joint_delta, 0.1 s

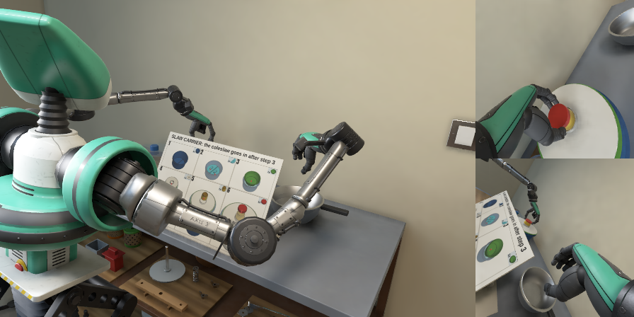R joints 47 61 4 79 105 -87 -47, 526 -421 247, 29 34 -90, 57 69 44, 39, tips 15 20 125, 21 74 125, 4 74 125, -13 75 121, -27 77 109. L joints 108 23 -95 62 93 -57 11, 683 65 165, -1 0 -100, -87 49 1, 45, tips 15 -16 124, 24 -76 125, 6 -75 125, -10 -43 56, -22 -42 51. Torso joints 231. Base. Camera -398 -788 617, 79 50 -35, 55 -84 5

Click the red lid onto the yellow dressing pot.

R500501501501500500501501t500500500i500500500m500500500r500500500l500500499 L503497503495502491497485t502479496i499512498m500510498r500501500l500500500 B500500500
